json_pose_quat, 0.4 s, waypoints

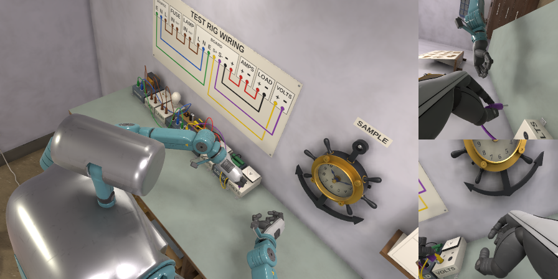R 558 -158 129, 35 80 -49, 91 -41 0, 13, tips 17 27 106, 17 67 108, 6 44 74. L 575 -21 145, 52 -21 -83, 8 98 -20, 1, tips 15 -34 124, 16 -55 126, 6 -45 63. Base. Camera -79 -393 1136, 52 44 -73, 75 -65 13
{"right": {"position": [0.558, -0.158, 0.129], "rotation": [0.277, -0.724, -0.468, -0.424], "gripper": 0.013, "thumb": [0.017, 0.027, 0.106], "index": [0.017, 0.067, 0.108], "middle": [0.006, 0.044, 0.074]}, "left": {"position": [0.575, -0.021, 0.145], "rotation": [0.276, 0.012, 0.955, -0.106], "gripper": 0.001, "thumb": [0.015, -0.034, 0.124], "index": [0.016, -0.055, 0.126], "middle": [0.006, -0.045, 0.063]}, "base": [0.000, 0.000, 0.000]}

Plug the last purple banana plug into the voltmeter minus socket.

{"right": {"position": [0.558, -0.162, 0.125], "rotation": [0.271, -0.729, -0.466, -0.421], "gripper": 0.014}, "left": {"position": [0.595, -0.002, 0.116], "rotation": [0.294, -0.002, 0.956, -0.006], "gripper": 0.000, "thumb": [0.016, -0.048, 0.120], "index": [0.018, -0.043, 0.121]}}
